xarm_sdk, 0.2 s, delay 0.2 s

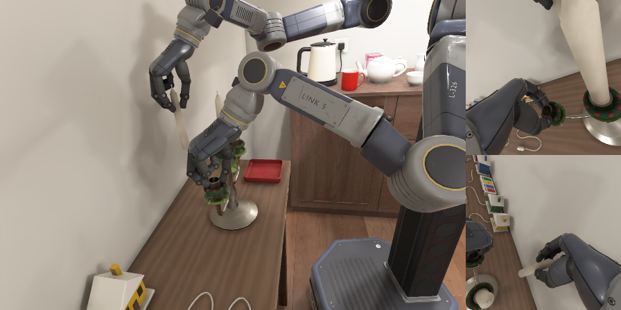R 630 122 1104, 0 0 -100, 89 46 0, 11, tips 15 32 125, 24 58 125, 6 58 126, -10 41 61, -21 40 55. L 551 242 972, 0 -1 -100, -99 -16 0, 21, tips 14 -28 124, 23 -65 125, 6 -63 125, -10 -41 57, -22 -41 51. Base. Camera 465 730 1288, 7 -88 -48, -99 -2 -11
right.set_servo_cartesian([630.0, 122.4, 1103.7, 179.9, 0.2, 117.7])
right.set_gripper_position(96)
right.move_thumb(15.3, 32.2, 124.5)
right.move_index(24.1, 57.7, 125.4)
right.move_middle(5.8, 58.2, 125.7)
right.move_ring(-9.7, 41.3, 61.4)
right.move_little(-21.2, 40.0, 55.4)
left.set_servo_cartesian([550.9, 242.2, 971.6, 180.0, -0.3, -80.9])
left.set_gripper_position(185)
left.move_thumb(13.7, -28.2, 124.2)
left.move_index(23.2, -64.7, 125.0)
left.move_middle(6.4, -63.4, 124.9)
left.move_ring(-9.8, -41.3, 56.6)
left.move_little(-21.8, -41.1, 51.4)
base.move(0.0, 0.0, 0.0)

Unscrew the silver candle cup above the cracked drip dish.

right.set_servo_cartesian([630.1, 122.1, 1103.8, 179.9, 0.1, 117.7])
right.set_gripper_position(0)
right.move_thumb(14.9, 36.1, 123.6)
right.move_index(23.1, 56.0, 125.0)
right.move_middle(5.7, 55.7, 124.7)
right.move_ring(-9.8, 41.4, 61.3)
right.move_little(-20.9, 39.9, 55.3)
left.set_servo_cartesian([551.3, 240.3, 971.7, 180.1, 0.0, -82.2])
left.set_gripper_position(171)
left.move_thumb(13.9, -28.2, 124.3)
left.move_index(23.3, -64.9, 125.1)
left.move_ring(-9.9, -41.4, 56.5)
left.move_little(-21.9, -41.4, 51.8)
base.move(0.0, 0.1, 0.0)
